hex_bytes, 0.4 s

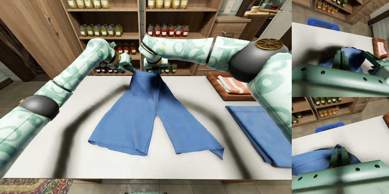R 75 301 494, 27 81 52, 96 -22 -16, 9. L -77 296 506, 53 72 46, 85 -44 -29, 3. Base. Head 0 46. Camera 432, 0 72 70, 100 0 0

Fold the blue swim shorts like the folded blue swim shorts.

7556498E780780780BF4B75F61C86980E7FF7F9FFF800800800800800
